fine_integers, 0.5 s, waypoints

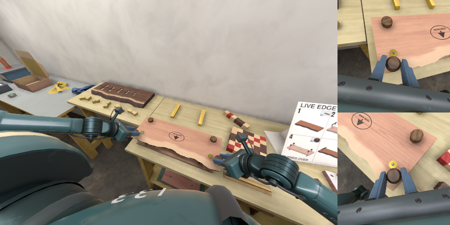R 399 -80 117, 38 48 -79, 78 -63 0, 32. L 386 332 119, 63 -26 -73, -39 -92 0, 32. Base. Camera 107 32 576, 70 28 -66, 38 -93 0
39882,-8039,11674,-24677,-11817,-8377,3168,38623,33239,11937,27377,-5521,10904,3212,0,0,0

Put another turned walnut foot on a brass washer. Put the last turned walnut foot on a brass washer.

41386,-5988,11079,-24675,-11815,-8375,2735,40381,32578,11429,27427,-5407,10923,2737,2,-23,-2
